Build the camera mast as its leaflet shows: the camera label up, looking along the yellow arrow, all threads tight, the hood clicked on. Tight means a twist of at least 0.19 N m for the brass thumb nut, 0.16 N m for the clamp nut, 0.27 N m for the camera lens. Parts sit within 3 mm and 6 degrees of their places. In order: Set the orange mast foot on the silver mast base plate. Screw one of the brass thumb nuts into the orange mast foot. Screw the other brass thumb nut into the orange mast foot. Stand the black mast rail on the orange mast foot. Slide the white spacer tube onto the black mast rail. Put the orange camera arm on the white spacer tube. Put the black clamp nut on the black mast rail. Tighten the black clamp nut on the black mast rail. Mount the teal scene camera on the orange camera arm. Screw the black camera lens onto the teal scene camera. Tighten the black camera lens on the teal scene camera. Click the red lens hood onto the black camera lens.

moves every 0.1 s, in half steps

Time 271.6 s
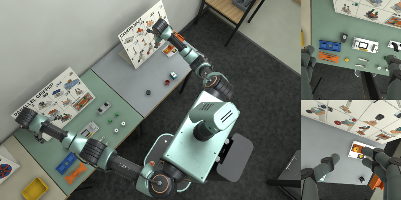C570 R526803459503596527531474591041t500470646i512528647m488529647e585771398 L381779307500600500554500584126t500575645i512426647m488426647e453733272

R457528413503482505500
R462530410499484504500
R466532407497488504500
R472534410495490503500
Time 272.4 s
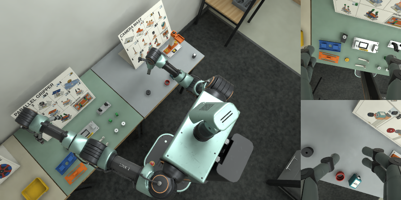C570 R512819419493598521516481597041t500470646i512528647m488529647e581789370 L381779307500600500554500584126t500575645i512426647m488426647e453733272

R490544410484498499500
R494546411482500496500
R498550412483500494500
R503552419483500494500
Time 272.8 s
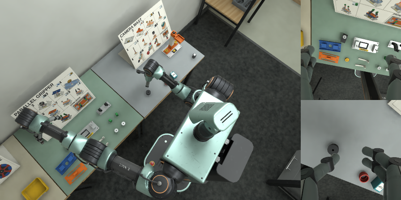C570 R510829399496600508516492598041t500470646i512528647m488529647e578793354 L381780307500600500554500584126t500575645i512426647m488426647e453733272

R503550435485502493500
R505544456489502494500
R505532478495500497500
R504522493 L504498499
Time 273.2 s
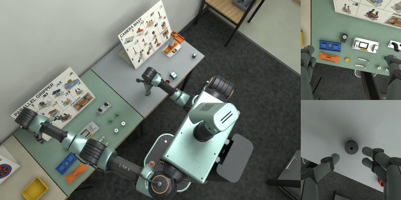C570 R511839389500600500516500599041t500470646i512528647m488529647e578794346 L381780306500600500554500584126t500575645i512426647m488426647e453733272

hold
hold
hold
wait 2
R502500502
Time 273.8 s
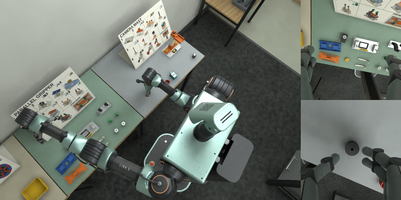C570 R511840389500600500516500599041t500470646i512528647m488529647e578794346 L381780306500600500554500584126t500575645i512426647m488426647e453733272

hold
R502498502
hold
hold
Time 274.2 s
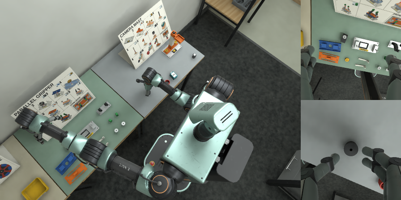C570 R511840389500600500516500599041t500470646i512528647m488529647e578794347 L381780306500600500554500584126t500575645i512426647m488426647e453733272

R502512498
R502526498498500500500
R502538498
R502542500
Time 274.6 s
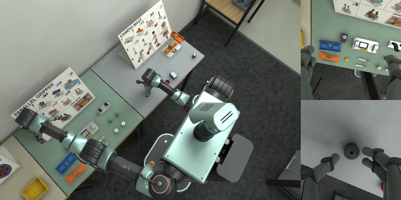C570 R511846389500600499516501599041t500470646i512528647m488529647e578794347 L381780306500600500554500584126t500575645i512426647m488426647e453733272

R502532498
R502518498
R502506498
hold
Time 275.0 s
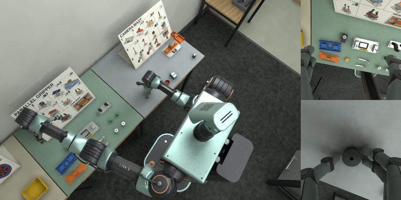C570 R511851389500600499516501599041t500470646i512528647m488529647e579795346 L381780306500600500554500584126t500575645i512426647m488426647e453733272

hold
Rt500506500i500495500m500495500
hold
Rt500506500i500495500m500494500
Rt500506500i500495500m500494500
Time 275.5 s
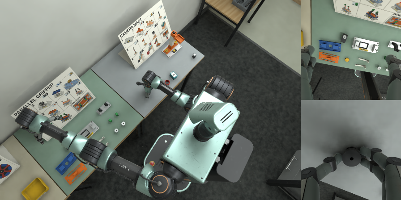C570 R511851389500600499516501599031t500476646i512524647m488524647e579795346 L381780306500600500554500584126t500575645i512426647m488426647e453733272

Rt500506500i500495500m500494500
Rt500501500i500495500m500494500
Rt500511495i500492497m500492497
Rt500522490i500484494m500484494
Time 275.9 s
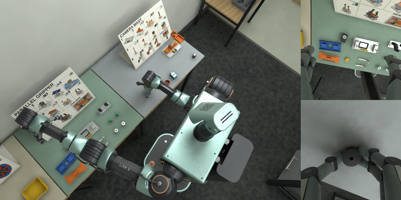C570 R511851389500600499516501599025t500478646i512521647m488520647e579795346 L381780306500600500554500584126t500575645i512426647m488426647e453733272

Rt500531484i500478490m500478490
Ri500478491
Rt500529486m500477491
Ri500478491
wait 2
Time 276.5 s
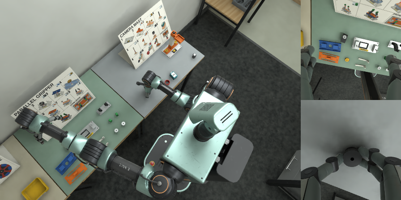C570 R511851389500600499516501599023t500480645i512521646m488520647e579795346 L381780306500600500554500584126t500575645i512426647m488426647e453733272

R500484500
R502466500500498500500
R506446509500488500500
R513434523500476500500
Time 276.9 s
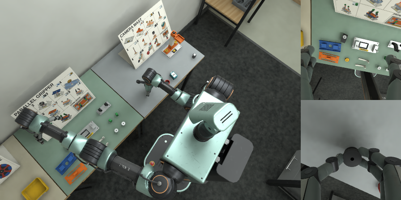C570 R512843391500600500510500600023t500480645i512521646m488520647e579794348 L381780306500600500554500584126t500575645i512426647m488426647e453733272

R525438548500452500500
R535450569500430500500
R538456580500418500500
R540454584500414500500
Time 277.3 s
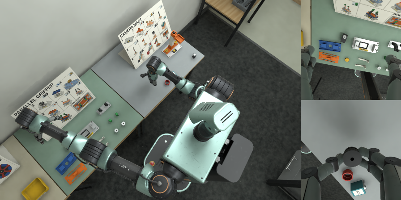C570 R519832406500600500458500591023t500480645i512521646m488520647e585792364 L381780307500600500554500584126t500575645i512426647m488426647e453733272

R541454584500412500500
R542456582500412500500
R542456582500412500500
R540456584500412500500
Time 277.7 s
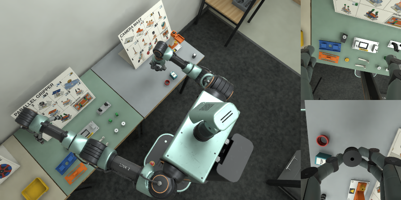C570 R527822425500600500410500544023t500480645i512521646m488520647e594782384 L381779307500600500554500584126t500575645i512426647m488426647e453733272

R540456582500414500500
R542454582500412500500
R540454584500412500500
R540456582500412498500
